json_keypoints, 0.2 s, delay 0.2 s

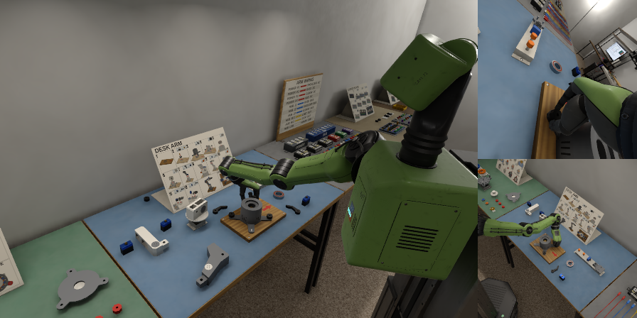R 395 -549 40, -10 18 -98, -84 -54 -1, 13, tips 14 28 124, 15 67 126, 7 44 70, -10 42 62. Base. Camera 312 532 826, 12 -88 -46, -98 -16 6
{"arm": {"points": [407.2, -570.1, 157.8, 409.0, -540.2, 40.5, 381.5, -557.9, 40.1], "thumb": [14.0, 27.8, 124.5], "index": [14.8, 66.5, 126.0], "middle": [6.9, 44.4, 69.6], "ring": [-9.8, 42.2, 61.8]}, "base": [0.0, 0.0, 0.000]}

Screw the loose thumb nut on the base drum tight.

{"arm": {"points": [407.1, -569.9, 157.9, 408.1, -540.6, 40.5, 382.0, -557.3, 40.2], "thumb": [-0.2, 30.3, 124.1], "index": [29.4, 63.3, 125.6], "middle": [6.8, 44.4, 68.7], "ring": [-9.8, 42.1, 61.9]}}
